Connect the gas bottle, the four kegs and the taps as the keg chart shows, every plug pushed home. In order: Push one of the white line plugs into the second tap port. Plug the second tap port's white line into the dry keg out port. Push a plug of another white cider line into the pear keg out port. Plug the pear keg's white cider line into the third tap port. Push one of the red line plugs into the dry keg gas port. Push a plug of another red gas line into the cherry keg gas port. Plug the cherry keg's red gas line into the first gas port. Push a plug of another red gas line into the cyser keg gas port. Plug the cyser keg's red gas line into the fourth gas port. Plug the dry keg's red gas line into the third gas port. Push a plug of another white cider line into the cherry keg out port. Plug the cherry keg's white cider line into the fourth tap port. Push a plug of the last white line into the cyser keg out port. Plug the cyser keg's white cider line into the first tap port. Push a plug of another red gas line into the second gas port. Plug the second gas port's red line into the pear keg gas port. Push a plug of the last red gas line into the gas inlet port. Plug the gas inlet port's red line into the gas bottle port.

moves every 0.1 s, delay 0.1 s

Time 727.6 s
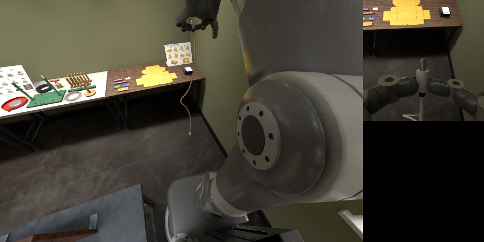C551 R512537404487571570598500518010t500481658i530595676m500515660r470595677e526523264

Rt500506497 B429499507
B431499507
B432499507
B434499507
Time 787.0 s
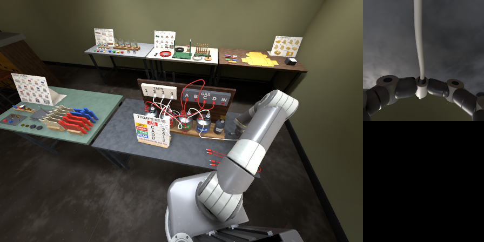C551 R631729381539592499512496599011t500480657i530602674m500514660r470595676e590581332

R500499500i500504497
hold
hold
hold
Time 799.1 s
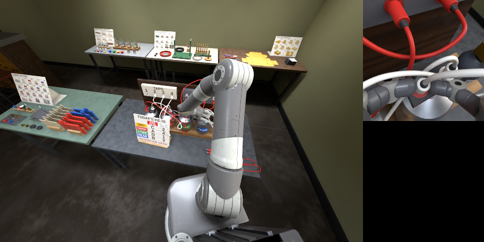C551 R543682417554568550573491432015t500478658i530625657m500516661r470625657e539554337

Rt500514493i500493506m500479487r500493506
Rt500515492i500493506m500477486r500492506
R501500500t500515492i500492506r500492506
R501499500t500516492i500492506r500492506
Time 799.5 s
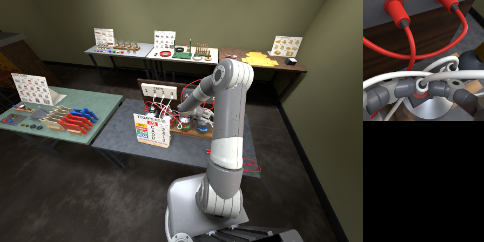C551 R542682417554568550573491432012t500479658i530618663m500514659r470617663e539554337

R501498500i500492506r500492505e504500499
R502494500i500492505m500478487r500492505e505497497
R502489500i500492505r500492505
R501484500t500516491r500492505
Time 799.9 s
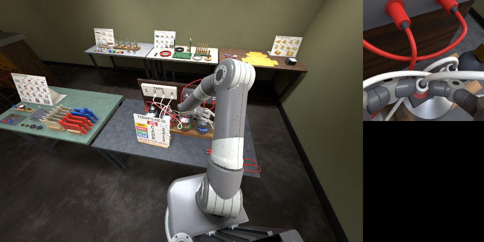C551 R542681417554568550573491432011t500480658i530608670m500514659r470607669e540554336

R501481500i500494503r500492505
R501482501i500495503r500492504
R501484501
R502490501i500496502
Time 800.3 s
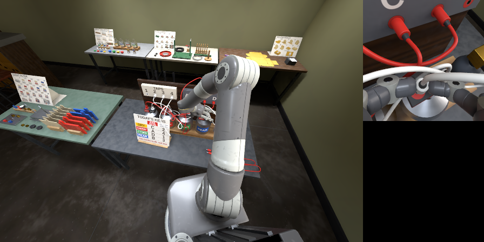C551 R542674417554568549573491433011t500480658i530601674m500514659r470598675e539550332

R502495502i500498501r500497501
hold
R501497502i500499500
hold
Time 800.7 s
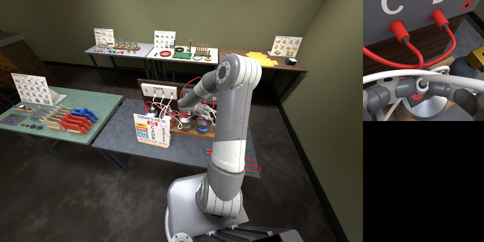C551 R543673417554568549573491432011t500480658i530599675m500514659r470594676e539549331

hold
Ri500497501
hold
hold
R501496501
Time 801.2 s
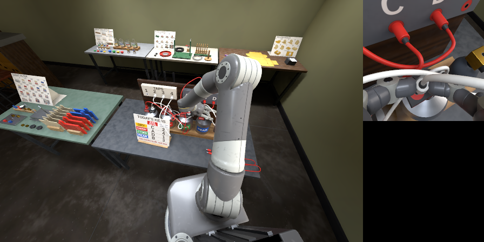C551 R543673417554568549573491432011t500480658i530595676m500514659r470594676e539549331

R499489500502503502500
R495479498505506504500
R487468494509510508500e500484480
R478460489512515512500e498481475
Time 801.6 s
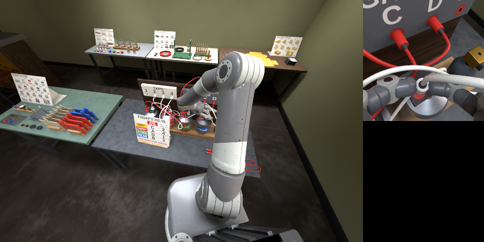C551 R541667416555568550569497428011t500480658i530595676m500514659r470594676e539546328

R470459487513517513500
R465463487514516514500
R462467488514516515500
R461470489514515516500
